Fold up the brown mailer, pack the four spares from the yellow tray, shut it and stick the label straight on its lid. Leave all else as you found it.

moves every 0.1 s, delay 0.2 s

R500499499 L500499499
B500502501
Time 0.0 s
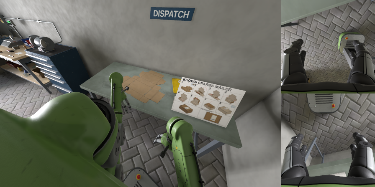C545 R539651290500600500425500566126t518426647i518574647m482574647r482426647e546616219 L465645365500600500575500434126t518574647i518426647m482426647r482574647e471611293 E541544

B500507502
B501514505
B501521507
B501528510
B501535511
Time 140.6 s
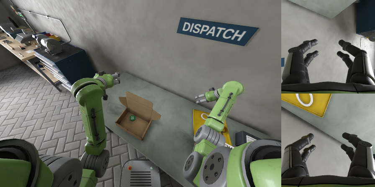C550 R626654359495593536401500486075t518454647i518546646m482546647r482454647e582618280 L458589356500547588400500500054t518535647i518465647m482465647r482535647e453623257 E500550

R539555477489498497500
R535550477490498497500
R522533484
R509514493497500498500
R501503498499500498500
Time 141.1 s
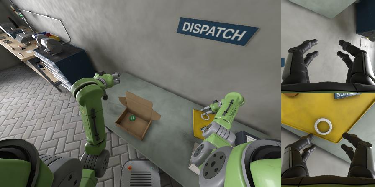C550 R648683347495598517402498482075t518454647i518546646m482546647r482454647e594617283 L458589356500547588400500500054t518535647i518465647m482465647r482535647e453623257 E500550

hold
hold
hold
hold
hold
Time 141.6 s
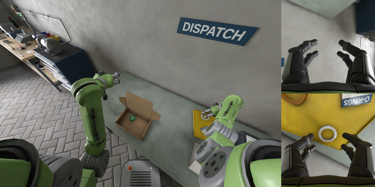C550 R650687345497599515402499482075t518454647i518546646m482546647r482454647e596617284 L458589356500547588400500500054t518535647i518465647m482465647r482535647e453623257 E500550

R499498499
hold
R498498499
hold
hold
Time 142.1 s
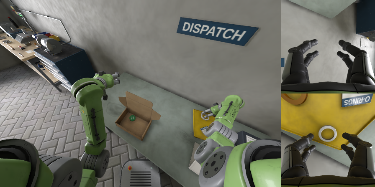C550 R650687345497599515402500482075t518454647i518546646m482546647r482454647e596617284 L458589356500547588400500500054t518535647i518465647m482465647r482535647e453623257 E500550

hold
R499514502498500499500t500502500i500496500m500497500r500503500
R498528505495500499500t500506500i500491500m500491500r500509500
R497530504495500499500t500502500i500497500m500497500r500503500
R499521502497500498500t500502500i500498500m500499500r500502500
R498511499t500505500i500495500m500496500r500504500
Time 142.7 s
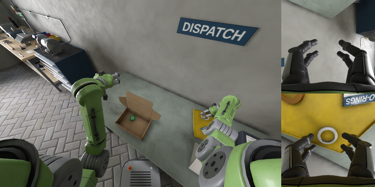C550 R650693347497599512402499482071t518456647i518543646m482543647r482457647e597615287 L458589356500547588400500500054t518535647i518465647m482465647r482535647e453623257 E500550

Rt500511500i500489500m500490500r500510500
R498500498500500500500t500512500m500488500r500512500
Rt500503499i500494500m500495499r500505499
Rt500506498i500488498m500490498r500509498
R499501499t500511497i500482496m500484496r500515496
